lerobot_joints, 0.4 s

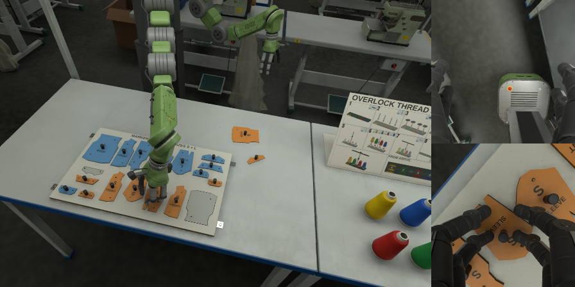R joints 50 50 25 14 134 97 -53, 443 -734 37, -12 -29 -95, -91 42 -2, 26, tips 18 -21 146, 18 21 147, -18 20 146, -18 -20 146. L joints 0 -23 65 84 111 158 -159, 467 195 85, 18 0 -98, 0 -100 0, 126, tips 18 74 147, 18 -74 147, -18 -74 147, -18 74 147. Torso joints 698. Base. Camera 833 -1021 826, -31 58 -75, 85 53 6
{"right_j1.pos": 49.8, "right_j2.pos": 49.8, "right_j3.pos": 25.2, "right_j4.pos": 14.5, "right_j5.pos": 134.1, "right_j6.pos": 97.1, "right_j7.pos": -52.9, "right_grip.pos": 21, "right_thumb_x.pos": 18.4, "right_thumb_y.pos": -21.3, "right_thumb_z.pos": 146.0, "right_index_x.pos": 18.4, "right_index_y.pos": 20.7, "right_index_z.pos": 146.7, "right_middle_x.pos": -18.4, "right_middle_y.pos": 19.8, "right_middle_z.pos": 146.2, "right_ring_x.pos": -18.4, "right_ring_y.pos": -20.4, "right_ring_z.pos": 146.5, "left_j1.pos": 0.0, "left_j2.pos": -22.9, "left_j3.pos": 65.3, "left_j4.pos": 84.4, "left_j5.pos": 111.5, "left_j6.pos": 158.1, "left_j7.pos": -158.8, "left_grip.pos": 100, "left_thumb_x.pos": 18.4, "left_thumb_y.pos": 74.0, "left_thumb_z.pos": 146.6, "left_index_x.pos": 18.4, "left_index_y.pos": -74.1, "left_index_z.pos": 146.5, "left_middle_x.pos": -18.4, "left_middle_y.pos": -74.1, "left_middle_z.pos": 146.5, "left_ring_x.pos": -18.4, "left_ring_y.pos": 74.1, "left_ring_z.pos": 146.5, "t1.pos": 698.0, "forward.pos": 0.0, "left.pos": 0.0, "turn_left.pos": 0.0}

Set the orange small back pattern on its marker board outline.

{"right_j1.pos": 49.7, "right_j2.pos": 48.6, "right_j3.pos": 28.5, "right_j4.pos": 14.3, "right_j5.pos": 133.1, "right_j6.pos": 99.6, "right_j7.pos": -54.5, "right_grip.pos": 19, "right_thumb_x.pos": 18.4, "right_thumb_y.pos": -20.3, "right_thumb_z.pos": 147.0, "right_index_x.pos": 18.4, "right_index_y.pos": 19.8, "right_index_z.pos": 146.8, "right_middle_x.pos": -18.4, "right_middle_y.pos": 19.8, "right_middle_z.pos": 146.2, "right_ring_x.pos": -18.4, "right_ring_y.pos": -20.0, "right_ring_z.pos": 146.5, "left_j1.pos": 0.0, "left_j2.pos": -23.0, "left_j3.pos": 65.3, "left_j4.pos": 84.4, "left_j5.pos": 111.5, "left_j6.pos": 158.1, "left_j7.pos": -158.9, "left_grip.pos": 100, "left_thumb_x.pos": 18.4, "left_thumb_y.pos": 74.0, "left_thumb_z.pos": 146.6, "left_index_x.pos": 18.4, "left_index_y.pos": -74.1, "left_index_z.pos": 146.5, "left_middle_x.pos": -18.4, "left_middle_y.pos": -74.1, "left_middle_z.pos": 146.5, "left_ring_x.pos": -18.4, "left_ring_y.pos": 74.1, "left_ring_z.pos": 146.5, "t1.pos": 698.1, "forward.pos": -0.2, "left.pos": -0.1, "turn_left.pos": 0.0}
